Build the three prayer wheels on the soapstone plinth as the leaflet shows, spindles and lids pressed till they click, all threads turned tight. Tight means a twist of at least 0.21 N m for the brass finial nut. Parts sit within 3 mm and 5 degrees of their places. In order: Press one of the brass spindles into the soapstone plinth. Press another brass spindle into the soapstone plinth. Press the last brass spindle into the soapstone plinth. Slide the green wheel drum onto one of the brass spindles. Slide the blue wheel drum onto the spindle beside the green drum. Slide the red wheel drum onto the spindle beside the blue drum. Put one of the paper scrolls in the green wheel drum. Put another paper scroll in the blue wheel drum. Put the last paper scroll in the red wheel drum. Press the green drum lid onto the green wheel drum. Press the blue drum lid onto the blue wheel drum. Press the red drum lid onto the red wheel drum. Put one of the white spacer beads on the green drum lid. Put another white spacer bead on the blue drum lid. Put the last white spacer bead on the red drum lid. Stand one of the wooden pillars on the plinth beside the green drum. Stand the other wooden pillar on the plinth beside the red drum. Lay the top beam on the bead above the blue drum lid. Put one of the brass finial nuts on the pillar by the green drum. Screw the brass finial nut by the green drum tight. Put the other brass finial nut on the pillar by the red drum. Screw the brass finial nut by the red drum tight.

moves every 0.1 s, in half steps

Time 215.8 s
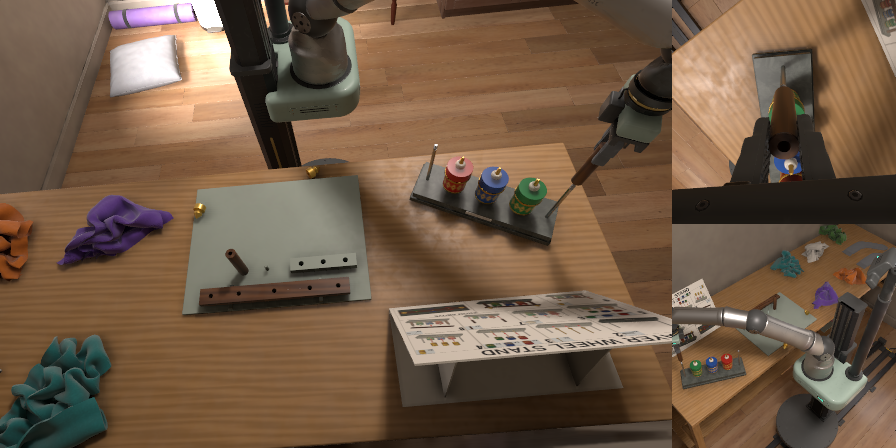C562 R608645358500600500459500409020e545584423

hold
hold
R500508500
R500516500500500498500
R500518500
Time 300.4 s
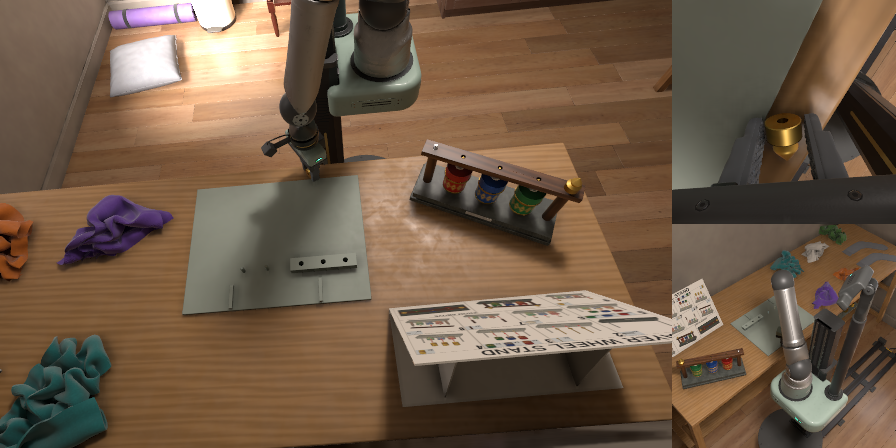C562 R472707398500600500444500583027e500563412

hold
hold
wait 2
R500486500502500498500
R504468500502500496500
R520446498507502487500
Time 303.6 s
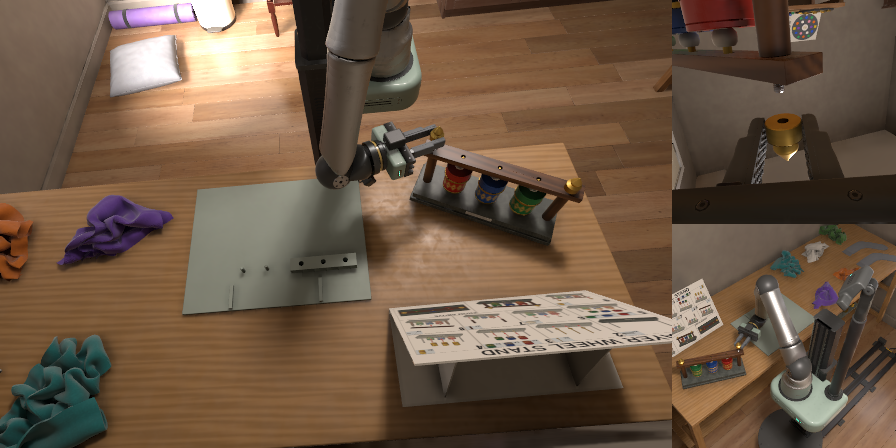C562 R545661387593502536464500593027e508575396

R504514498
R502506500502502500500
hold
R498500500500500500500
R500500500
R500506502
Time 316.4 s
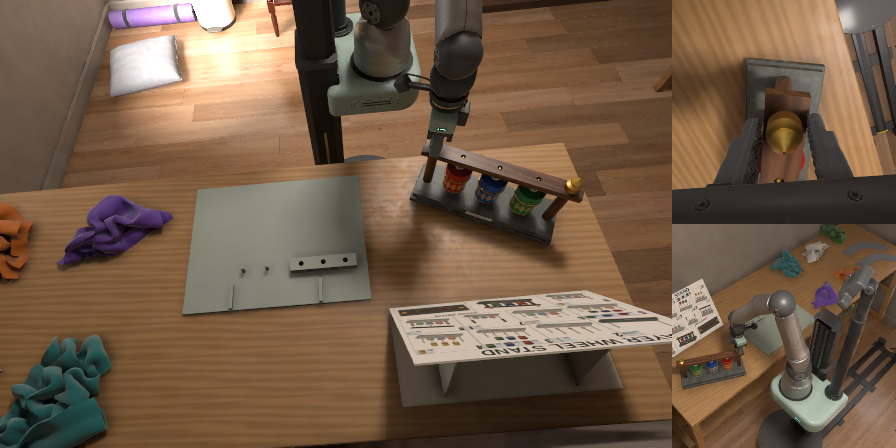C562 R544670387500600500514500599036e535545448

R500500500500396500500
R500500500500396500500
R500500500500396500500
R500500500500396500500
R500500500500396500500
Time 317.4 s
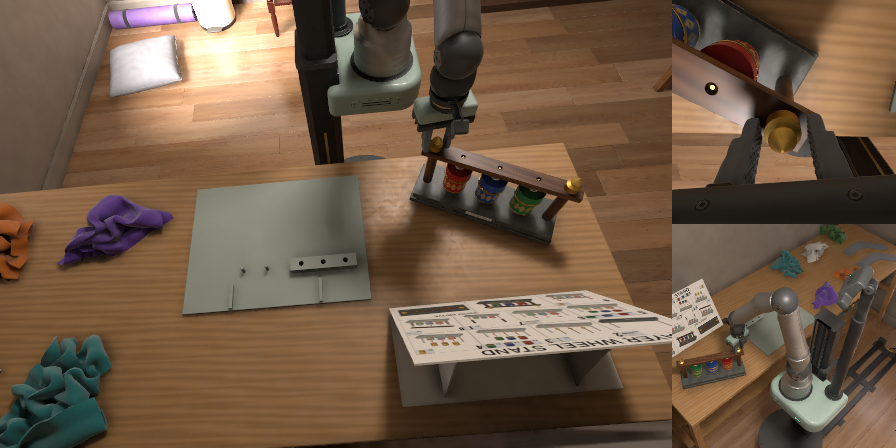C562 R544670387500600500404500473036e531545448

R500500500500396500500
R500500500500396500500
R500500500500396500500
R500500500500396502500
R500500500500396502500
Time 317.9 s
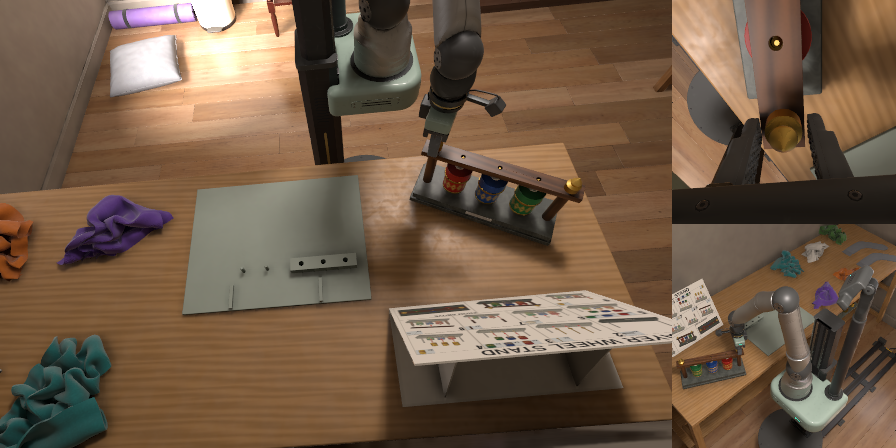C562 R544670387500600500470500405036e529545447

R500500500500396500500
R500500500500396500500
R500500500500396500500
R500500500500396500500
R500500500500396500500
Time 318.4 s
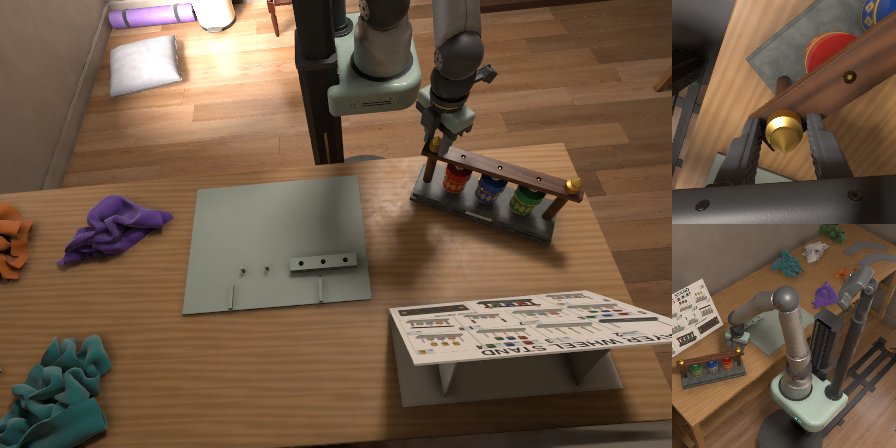C562 R544670387500600500563500422036e528545447

R500500500498396500500
R500500500498396500500
R500500500500406500500
R500500500500438500500
R500500500500470500500
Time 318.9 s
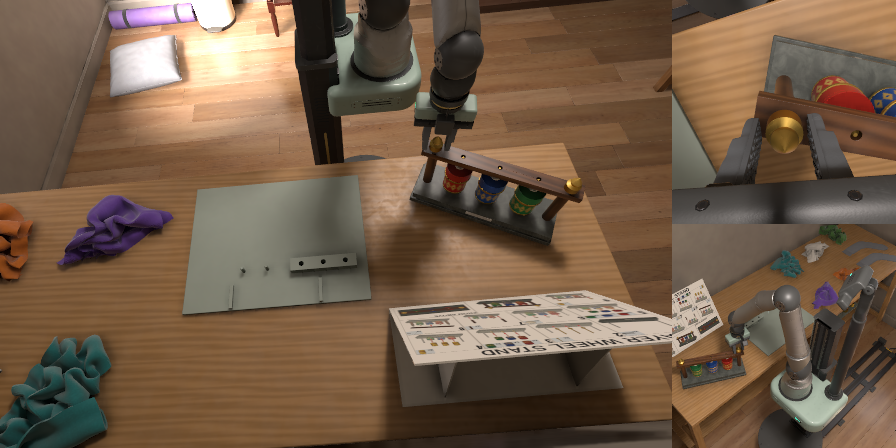C562 R544670387500600499599500489036e527545446

R500500500500482500500
R500500498500482500500
R500500500500482500500
R500500500500484500500
R500500500500484500500
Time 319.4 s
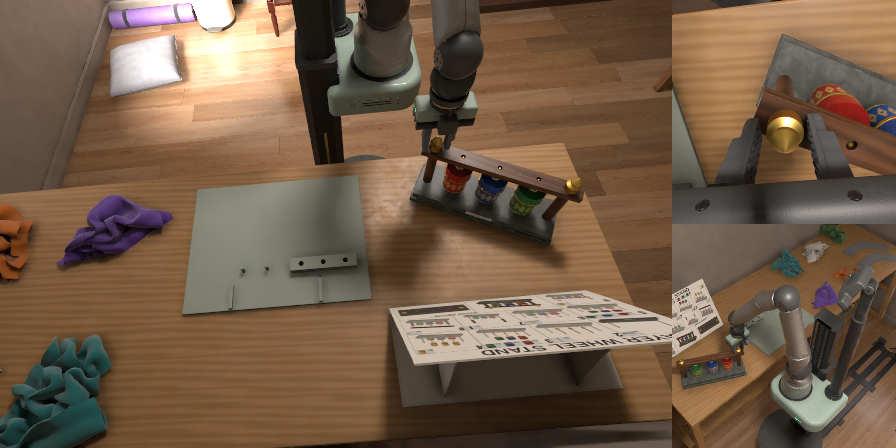C562 R544670386500600500600500506036e527545446

R500500500500482500500
R500500500500482500500e490500497
R500502500500482500500e483500494
R498502500500484500500e477500490
R500500502500482500500e471502489
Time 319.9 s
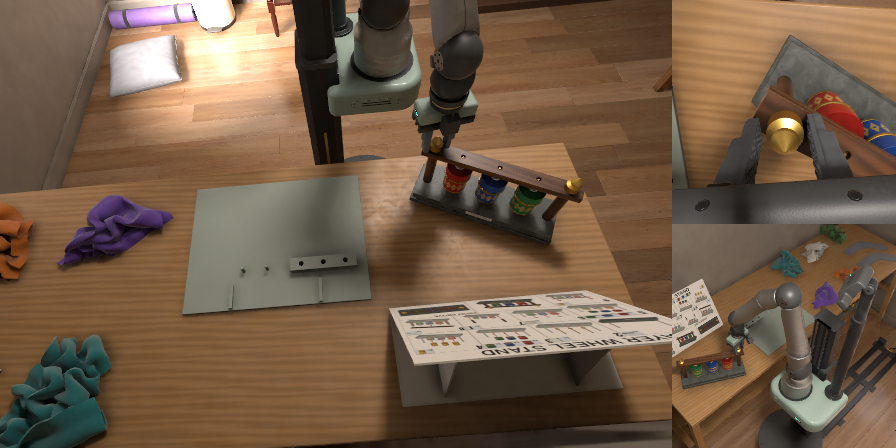C562 R544670387500600500597500522036e524545445

R500500500500480500500e465502488
R500500500500480500500e464504486
R500500500500480500500e463504488
R500500500500480500500e462506486
R500500500500480500500e462506486
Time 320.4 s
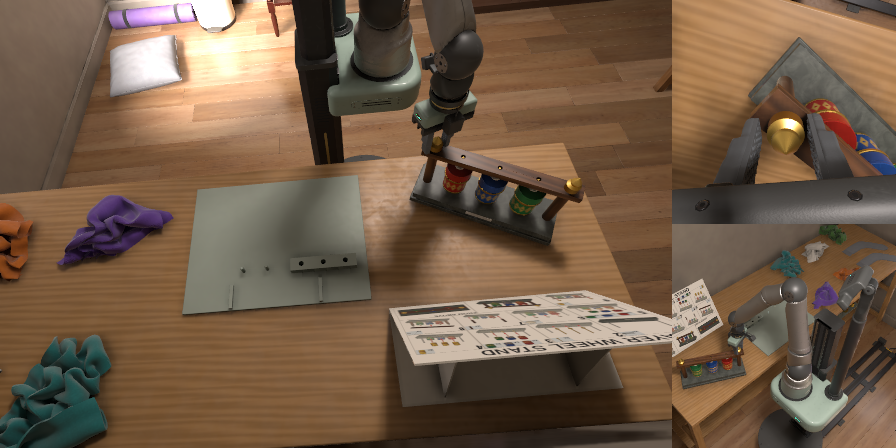C562 R544670387500600500591500541036e514546442

R502500500500480500500e462508486
R500500500500480500500e464508486
R500500500500480500500e464510486
R500500500500480500500e462512484
R500500500500484500500e466510485
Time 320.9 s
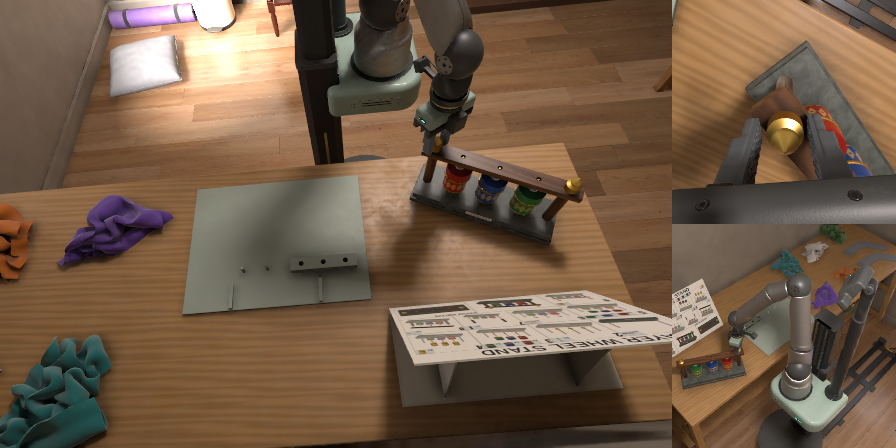C562 R544670387500600499582501557036e504548438

R500500500500490500500
hold
hold
R500500500500502500478
hold
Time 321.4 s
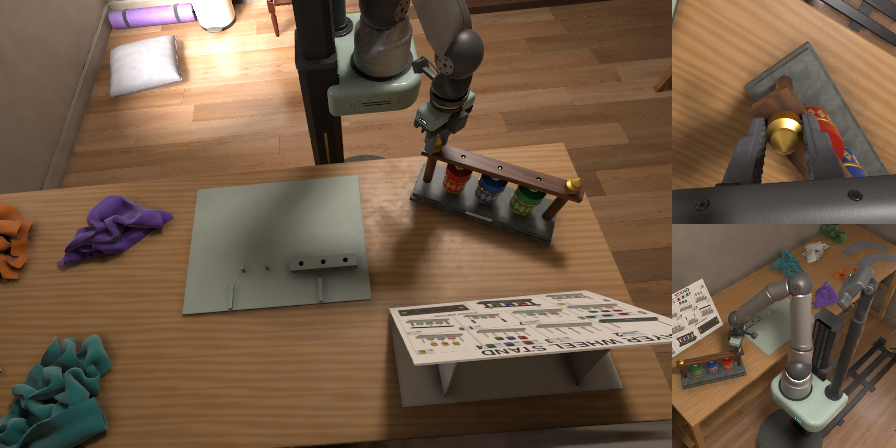C562 R544670387500600499581501559027e502549437

hold
hold
R500500498500516500500
R500500498500556500500
R500500498500590498500
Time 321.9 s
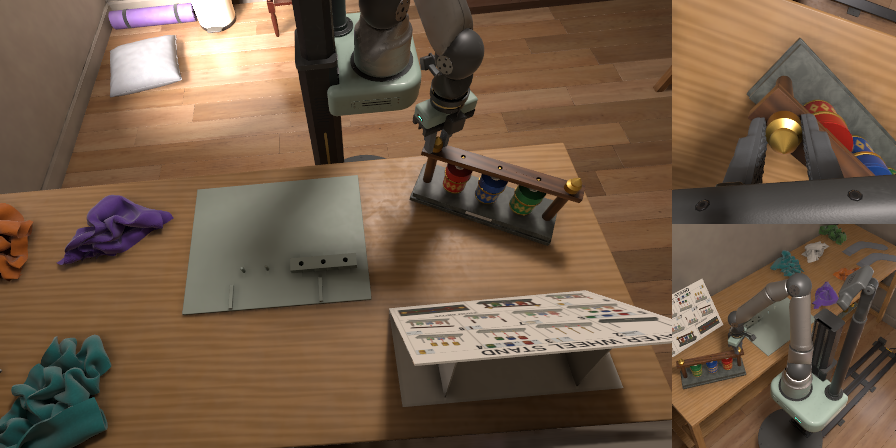C562 R544670387500600500594500535027e504548438

R500500498500604498500
R500500498500606500500
R500500498500606500500
R498500498500606500500
R498500498500606500500
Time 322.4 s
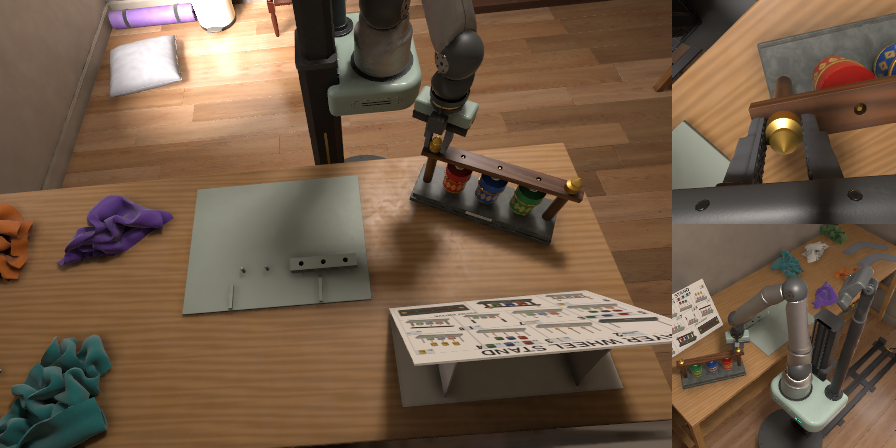C562 R544670387500600500580500440027e513546441

R498500498500606500500
R498500498500606500500e511498505
R498500498500606500500
R498500498500606500500
R498500500500604500500
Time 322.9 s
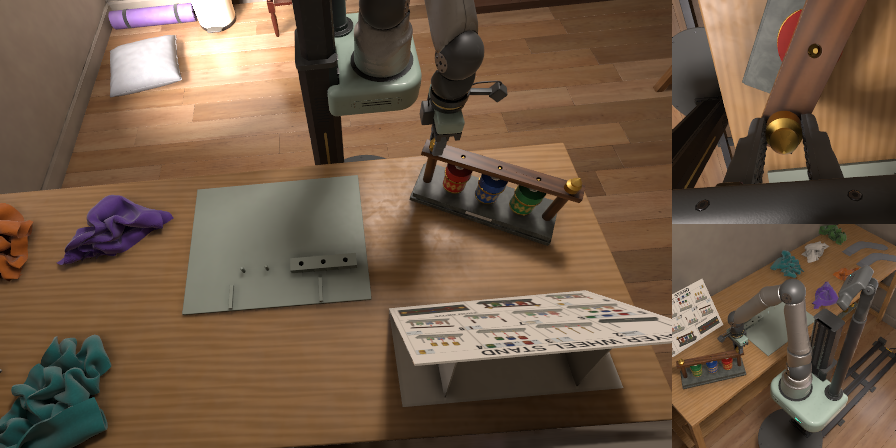C562 R544670387500600500494500400027e517546443

R498500500500604500500
R498500500500606500500
R498500500500606500500
R498500500500606500500e502500502
R498500500500606500500
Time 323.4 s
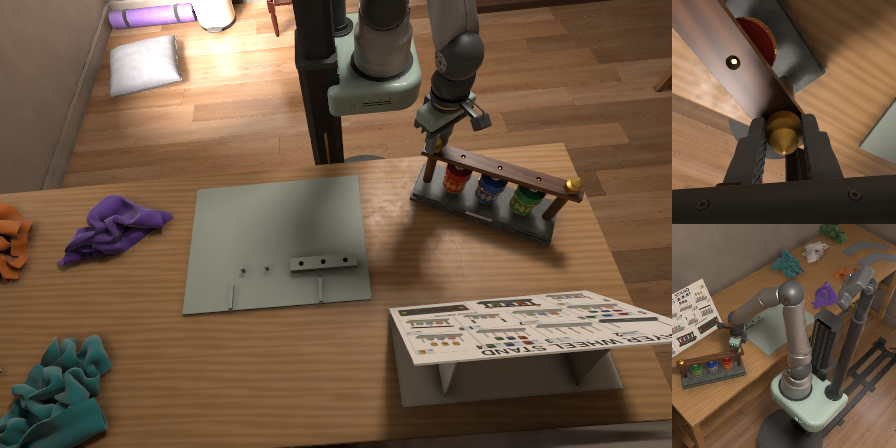C562 R544670386500600500413500451027e519545443

R498500500500606500500
R498500500500604500500
R498500500500604500500
R498500500500604500500
R498500500500604500500
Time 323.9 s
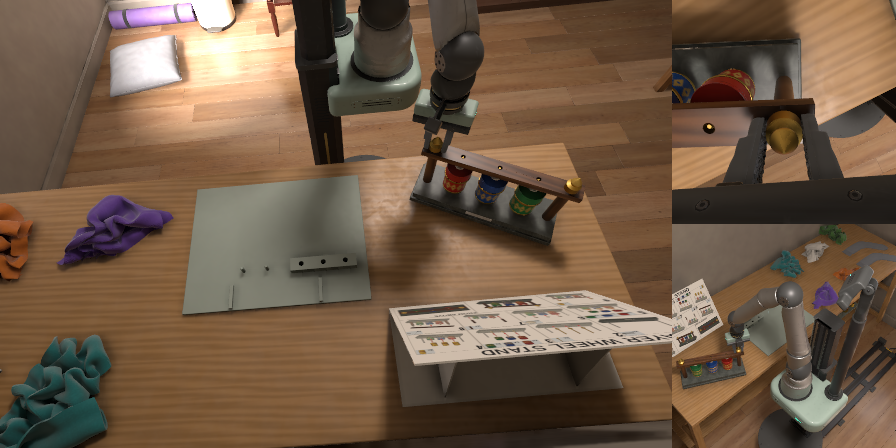C562 R544670386500600500411500546027e522545444

R500500500500604500500
R500500500500606500500
R500500500498606500500e500500502
R500500500498604500500
R500500500500604498500
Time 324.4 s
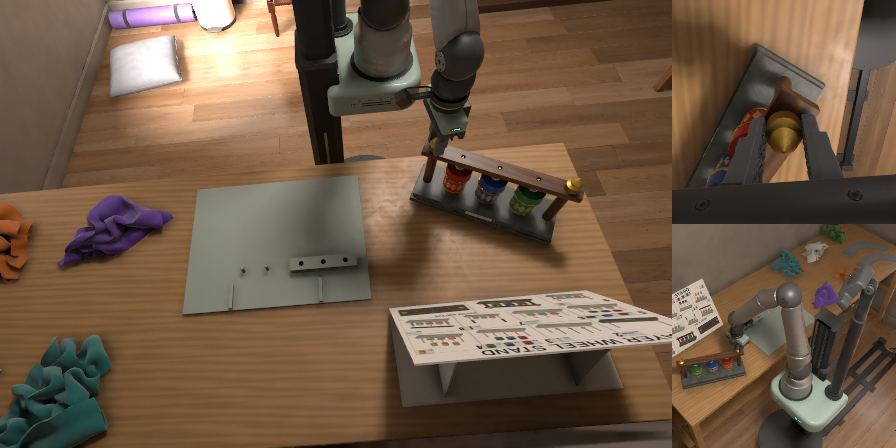C562 R544670387500600500490500600027e523545445

R500500500500604498500
R500500500500604500500
R500500500500604500500
R500500500500604500500
R500500500500590500500
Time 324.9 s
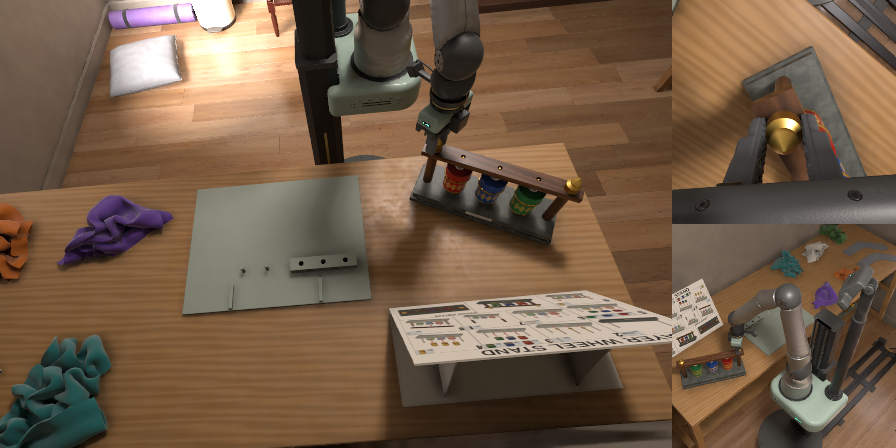C562 R544670387500600500577500564027e525545445

R500500498498558500500
R500500498500530500500
R500500498500520500500
R500500498500518500500
R500502500500516500500e521500506
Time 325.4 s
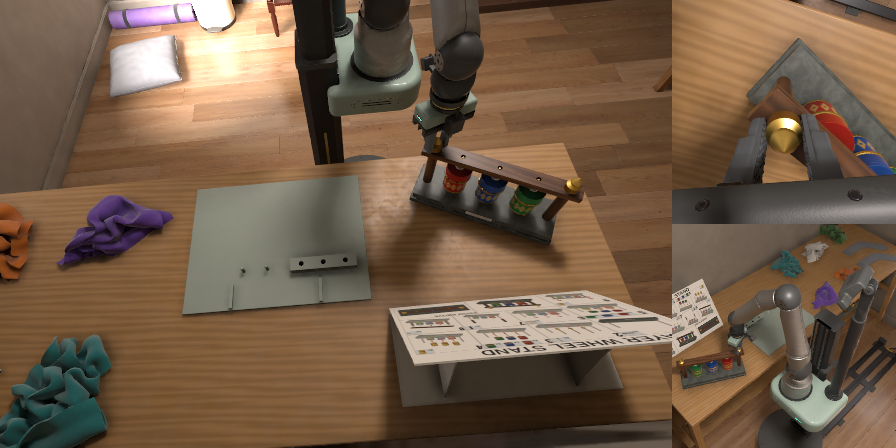C562 R544670387500600500592500540027e525545445

R500502500500516500500e533500511
R500502500500518500500e537500510
R500502500500518500500e533502509
R500502500500518500500e533502509
R500502500500516500500e533504509
